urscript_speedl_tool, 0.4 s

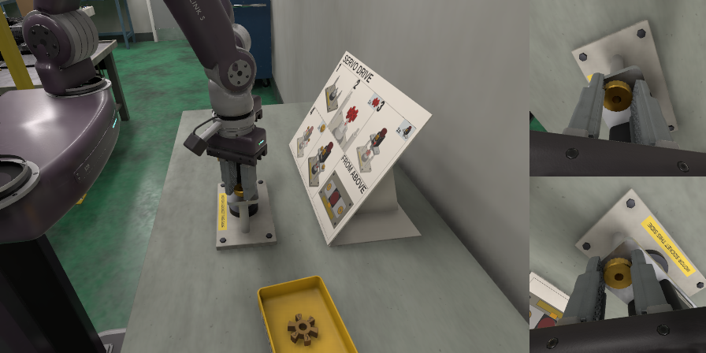R -59 368 517, -1 100 0, -89 0 46, 28. L -68 368 671, 0 100 0, 89 0 -45, 29. Base. Camera 489, -2 55 83, 100 4 0

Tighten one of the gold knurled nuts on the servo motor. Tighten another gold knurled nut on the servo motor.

speedl(in_tool([0.000, 0.000, 0.000, 0.00, 0.00, 0.05]), a=5) # right
rq_move(137) # right
speedl(in_tool([0.002, 0.001, -0.002, 0.00, 0.00, 0.07]), a=5) # left
rq_move(136) # left
set_base([0.000, 0.000, 0.000])
